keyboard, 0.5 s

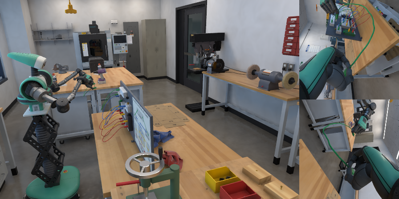R -572 533 2038, 54 74 41, -45 -17 88, 0, tips 17 39 106, 20 52 108, 7 44 65, -10 43 58, -22 41 53. L -667 570 2358, 59 80 14, -44 16 89, 0, tips 17 -38 106, 19 -51 108, 6 -44 65, -10 -42 58, -22 -41 52. Base. Camera 854, -1 31 95, 100 4 0

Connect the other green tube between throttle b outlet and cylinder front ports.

B 1 -9 0.0
